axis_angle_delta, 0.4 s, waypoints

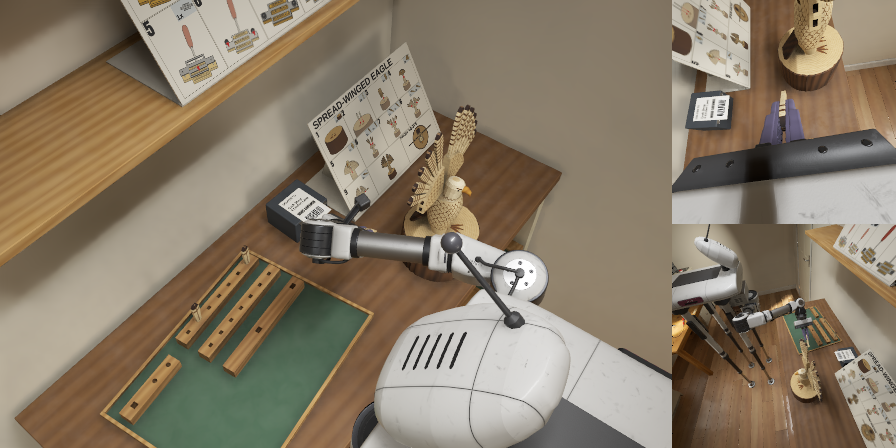R 571 -392 1096, 3 -73 -69, -100 -6 2, 6. Base. Camera 82 341 2209, 39 -50 -78, -80 -60 -1

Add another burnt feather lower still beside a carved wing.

position: -7.3 -4.9 4.6; rotation: -0.99 -0.08 -0.06 17.8; gripper: 0.0
base: 0.0 0.0 0.0
